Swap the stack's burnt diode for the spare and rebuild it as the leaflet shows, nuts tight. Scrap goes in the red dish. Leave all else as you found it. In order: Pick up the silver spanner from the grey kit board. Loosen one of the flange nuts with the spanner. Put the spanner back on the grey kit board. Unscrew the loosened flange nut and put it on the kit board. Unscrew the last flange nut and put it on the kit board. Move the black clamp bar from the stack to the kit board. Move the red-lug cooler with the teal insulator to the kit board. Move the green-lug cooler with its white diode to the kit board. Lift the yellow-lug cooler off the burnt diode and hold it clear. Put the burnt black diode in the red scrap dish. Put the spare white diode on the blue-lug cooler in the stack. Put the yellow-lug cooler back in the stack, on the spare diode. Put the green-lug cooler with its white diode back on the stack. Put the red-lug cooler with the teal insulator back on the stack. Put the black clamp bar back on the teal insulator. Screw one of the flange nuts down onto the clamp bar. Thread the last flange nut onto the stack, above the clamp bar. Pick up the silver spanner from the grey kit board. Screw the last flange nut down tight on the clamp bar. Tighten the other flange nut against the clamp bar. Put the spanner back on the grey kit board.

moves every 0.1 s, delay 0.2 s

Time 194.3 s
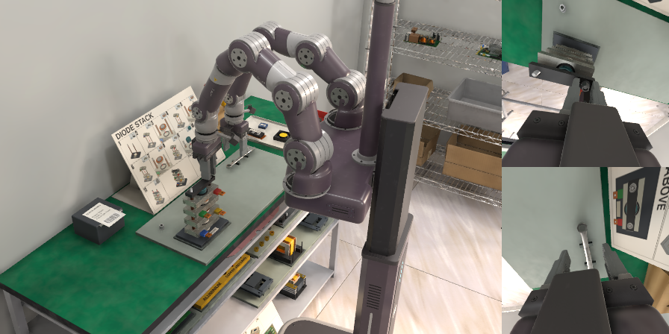C533 R485813748500600500417500555063e513694730 L466778660500600500526500597023e499665635

L501500499500446500500
L501499499500446500500
L501499500500446500500
L501499499500446501500
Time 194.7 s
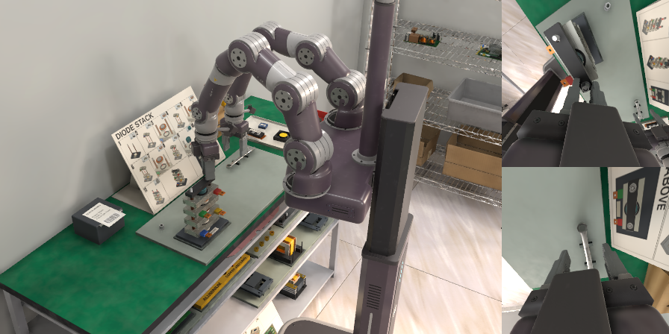C533 R485813748500600499417500555063e513694730 L466778660500600500448500585023e499665635

L501499499500446501500
L501499499500446500500
L500500499500449500500
L500500499500468500500
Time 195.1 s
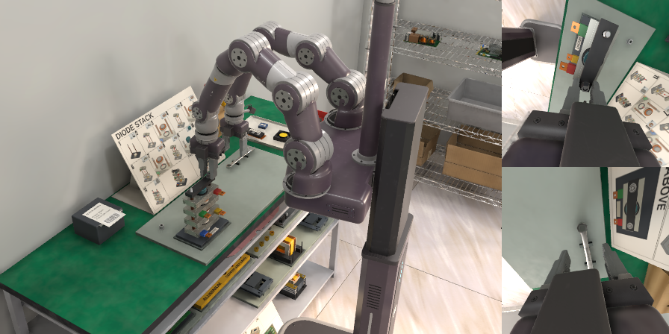C533 R485813748500600499417500555063e513694730 L466778660500600500402500522023e499665635

L501499499500488500500
hold
hold
L501499500500501500477
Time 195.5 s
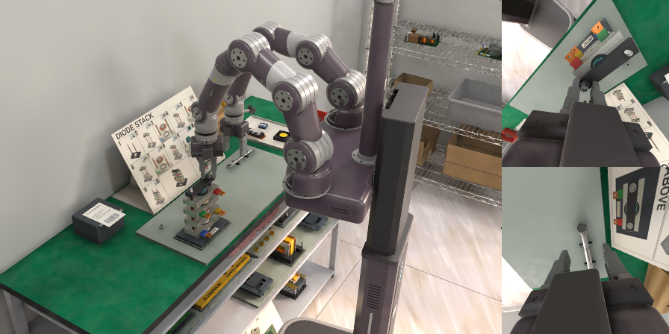C533 R485813748500600499417500555063e513694730 L466778660500600500400500493023e499665635

hold
hold
hold
L500500499500504500500
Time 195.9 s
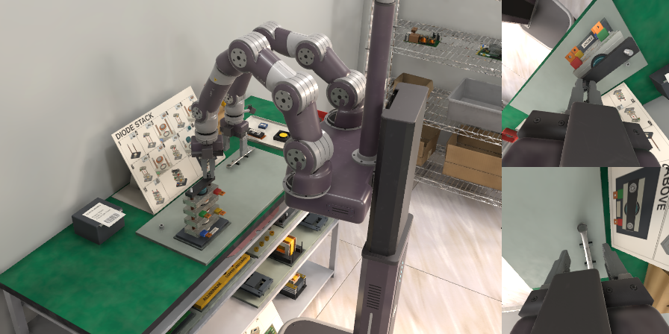C533 R485813748500600500417500555063e513694730 L466778661500600500400500493012e499665635

L500500499500522500500
L501500499501542500500
L501500499501552500500
L501500499501554500500
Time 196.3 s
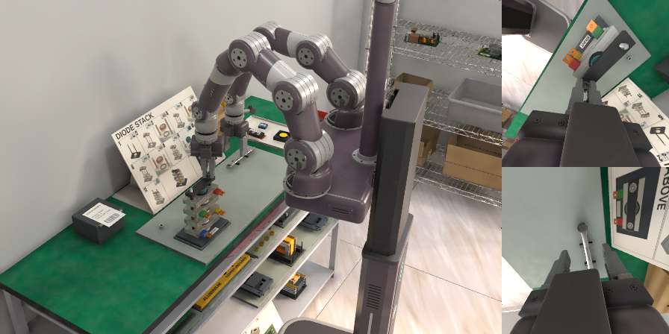C533 R485813748500600499417500555063e513694730 L466778661500600500403500525012e499665635

L501500499500554500500
L501500499500554500500
L501500499500555500500
L501500499500555500500
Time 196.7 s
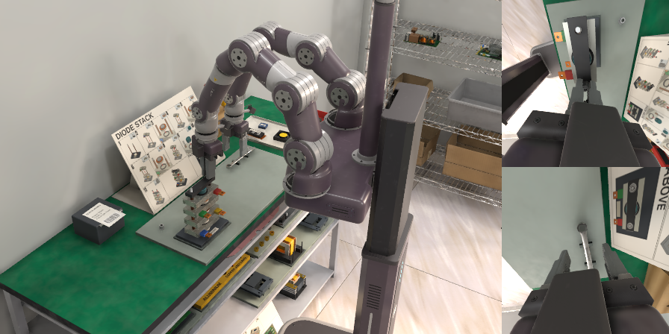C533 R485813748500600499417500555063e513694730 L466778661500600500451500587012e499665635

L501500499500554499500
L501500499500554499500
L501500498500554500500
L501500498500554500500
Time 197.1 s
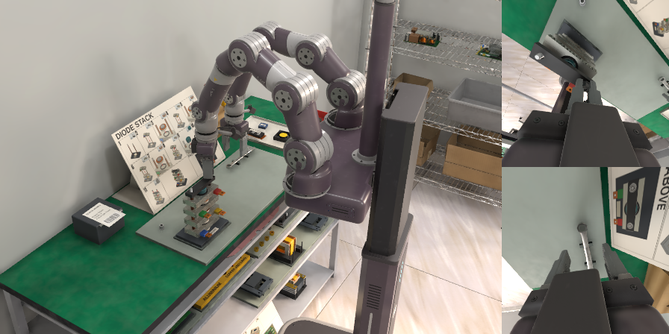C533 R485813748500600499417500555063e513694730 L466778661500600500529500596012e499665635

L501500498500554499500
L501500498500554499500
L501500498500555500500
L501500498500555500500
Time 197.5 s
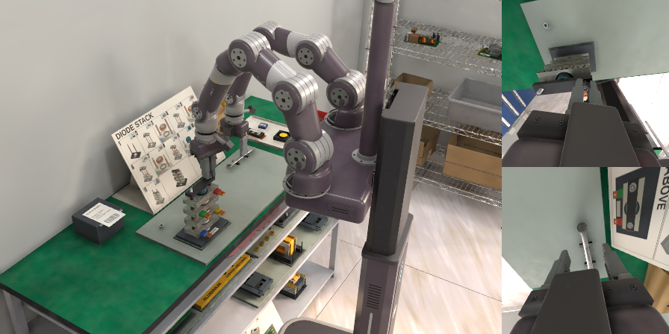C533 R485813748500600499417500555063e513694730 L466778661500600500589500546012e499665635

L501500498500554499500
L501500498500554499500
L501500498500554500500
L500500498501554500500
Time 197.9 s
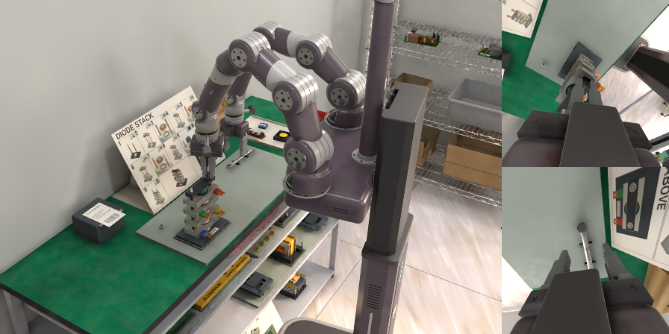C533 R485813748500600499417500555063e513694730 L466778661500600499595500467012e499665635

L500500498501554499500
L500500498500554500500
L500500498500554500500
L500500498500555500500
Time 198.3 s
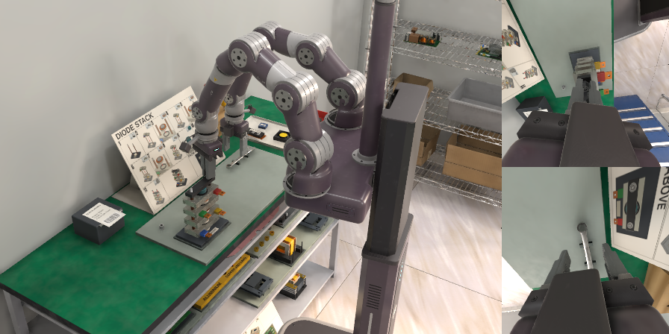C533 R485813748500600499417500555063e513694730 L466778661500600500542500409012e499665635

L500500498500555500500
L500500498500550500500
L500500499500532500500
hold
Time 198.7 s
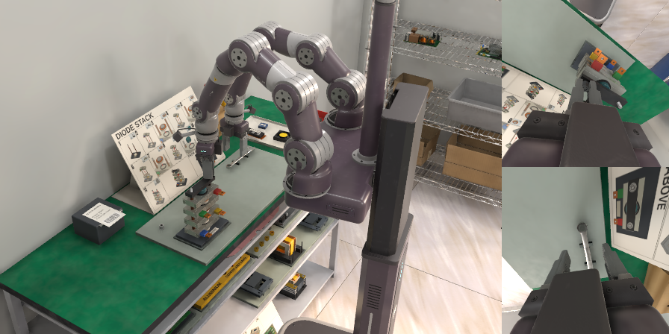C533 R485813748500600499417500555063e513694730 L466778661500600500466500406012e499665635

hold
L500500499500500500500
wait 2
L500500499500500500513
hold
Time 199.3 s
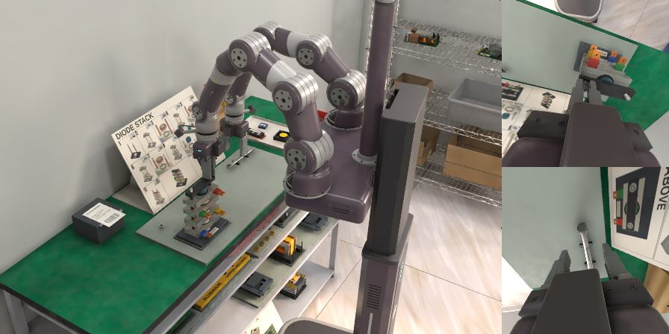C533 R485813748500600499417500555063e513694730 L466779661500600500456500410012e499665635

hold
hold
hold
hold
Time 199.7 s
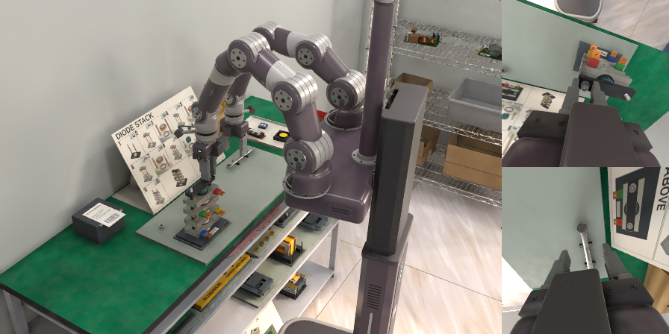C533 R485813748500600500417500555063e513694730 L466779661500600499456499410025e499666635

L501497499500497500500
L501489499500484500500
L500479499500469500500
L497475498500456500500
L493475498500451500500
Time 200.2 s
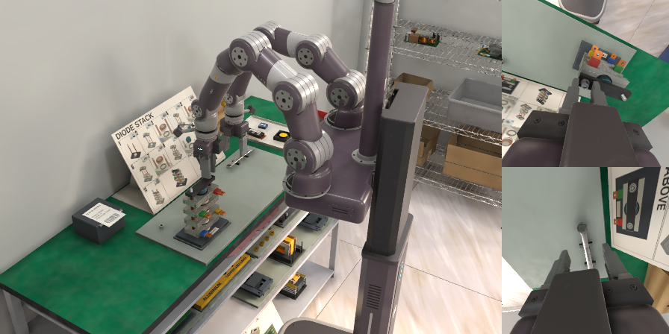C533 R485813748500600499417500555063e513694730 L466774661500600500478500403025e501663634

L489485497500459500500
L486495497500467500500
L481507497499462500500
L476514496499452500500
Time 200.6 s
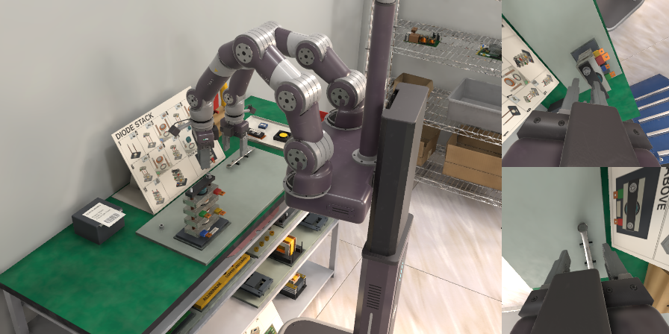C533 R485813747500600500417500555063e513694730 L461768660500600500538500407025e501661631

L474519496500447501500
L475522495500445501500
L476524495500444501500
L476526495500443501500
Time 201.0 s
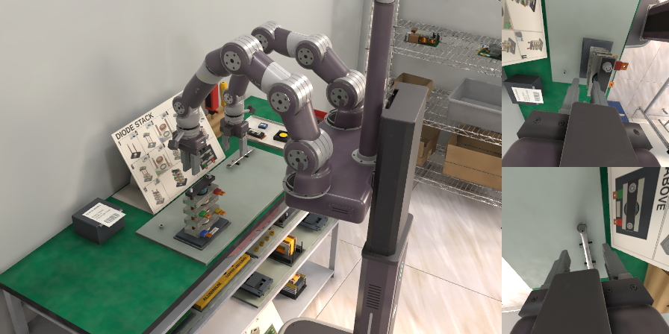C533 R485813748500600500417500555063e513694730 L451776658501600500591499459025e492668633

L477527496500443501500
L477527496500444501500
L477528496500444501500
L478529496500444501500
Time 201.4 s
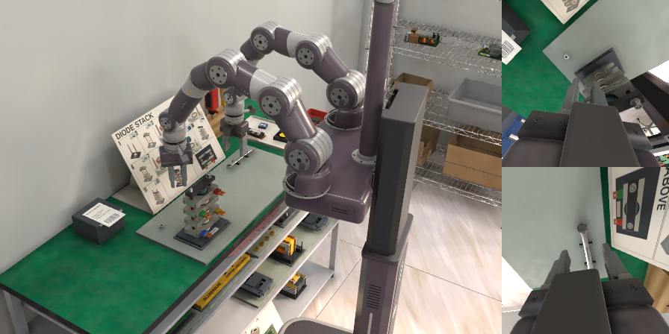C533 R485813748500600500417500555063e513694730 L440787657501600500592499540025e482679634

L479529496500443501500
L480529497500443501500
L483530497500444501500
L487531497500445501500
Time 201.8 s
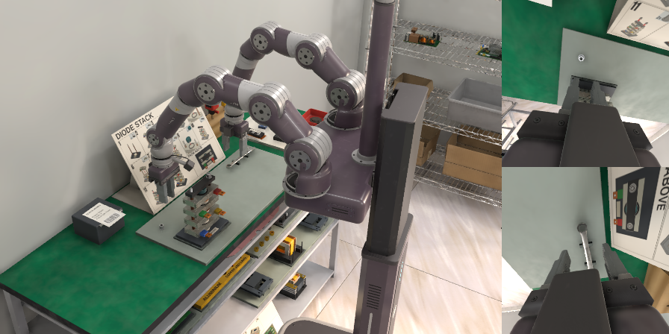C533 R485813747500600500417500555063e513694730 L431800655501600500531500595025e474692635

L492528498500453501500
L497522499500463501500
L500512500500479501500
hold
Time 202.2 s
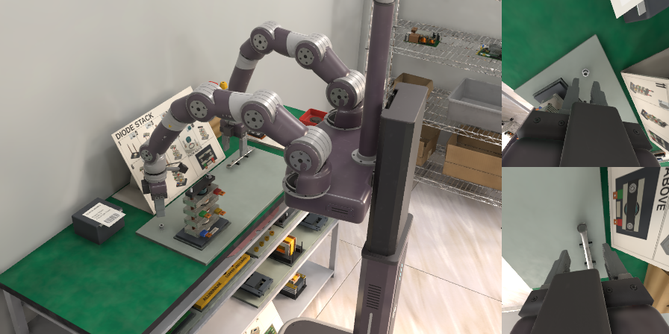C533 R484813747500600500417500555063e513693730 L427812654501600500462501593025e470703635

L501500500
hold
hold
hold
hold
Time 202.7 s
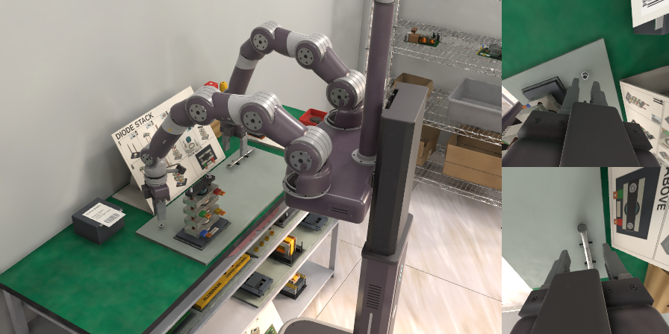C533 R485813747500600500417500555063e513694730 L426813655500600500457500590025e469704635

L502505499500499500500
L502512499
L502518500
L501520500501500501500
L501517499
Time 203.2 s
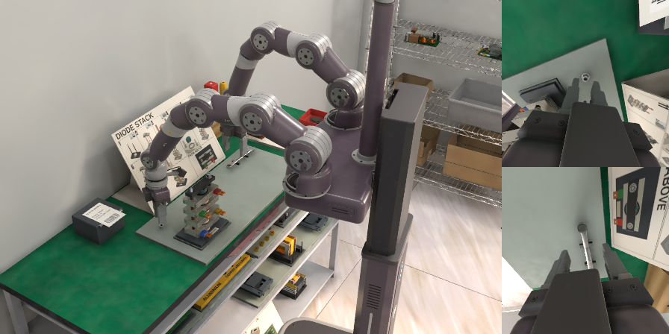C533 R485813747500600500417500555063e513694730 L427818655501600500456500590025e469708636

L501512499
hold
L501501499
hold
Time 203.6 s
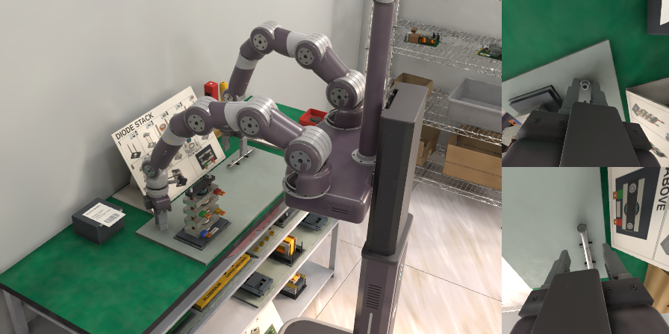C533 R485813747500600500417500555063e513694730 L427824655500600500456500590025e468713636

hold
hold
L501499500
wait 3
L501499499500500500475
hold
hold
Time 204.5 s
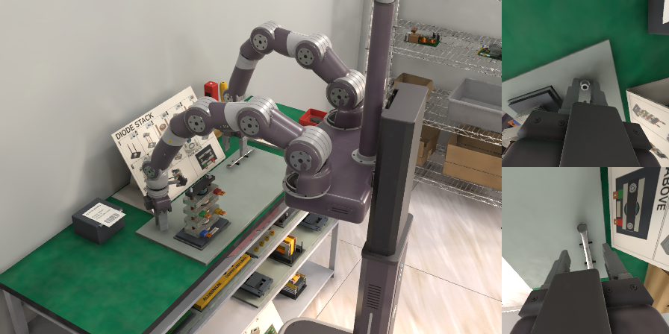C533 R485813747500600500417500555063e513694730 L427824655500600501456499590023e468713636

hold
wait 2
R505502505500500499472 L501489500500493500500
R509506512 L501478499499485500500
R513511518 L504466498499476500500
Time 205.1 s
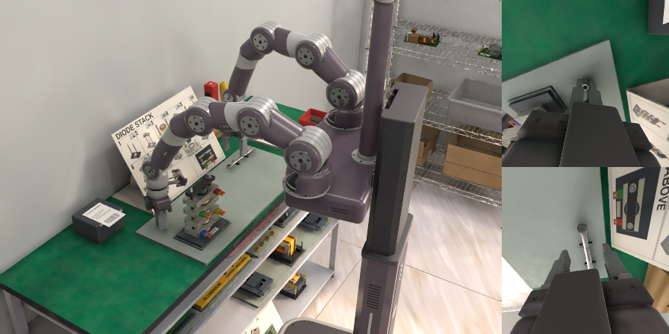C533 R485813748500600500417500555063e513694731 L427823654500600500455500589012e468711636

R515515519499500499500 L508457496500469500500
R510517514 L513450494500465500500
R505518505500500499500 L518448491499462499500
R502516500 L520448490499461499500
